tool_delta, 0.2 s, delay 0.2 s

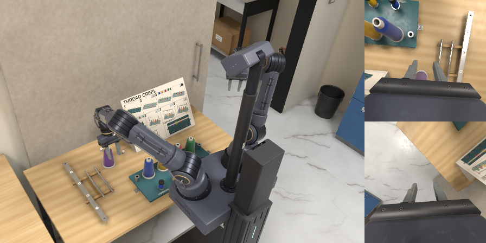R 368 1154 1685, 0 100 0, -100 0 3, 43. L -248 1285 1254, 19 95 -23, -78 1 -62, 40. Base. Camera 1436, 4 64 77, 100 -7 0

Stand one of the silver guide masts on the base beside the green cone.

R500500500 L466592530500515500500 B500500500
